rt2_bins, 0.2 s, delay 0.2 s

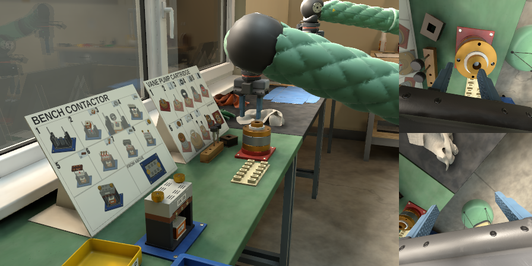R 755 -249 281, 0 1 -100, -32 -95 -1, 110. L 757 154 142, 0 0 -100, -98 -20 0, 48. Camera 51 1210 474, 63 -71 -30, -75 -66 -1

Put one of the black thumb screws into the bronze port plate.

0 128 128 128 128 128 128 0 158 142 123 128 127 136 148
